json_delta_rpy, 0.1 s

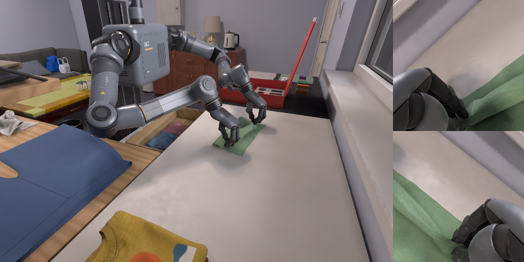R 525 -180 785, -3 1 -100, 99 -16 -3, 0, tips 16 46 120, 24 57 124, 6 57 124, -13 54 121. L 591 38 785, -3 -1 -100, -98 18 2, 0, tips 15 -46 120, 24 -56 124, 6 -57 124, -13 -51 121. Base. Camera 673 -876 1199, -33 82 -47, 93 37 0

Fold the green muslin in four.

{"right": {"position": {"x": -0.4, "y": 0.1, "z": -0.6}}, "left": {"position": {"x": 0.0, "y": -0.1, "z": -0.5}}}
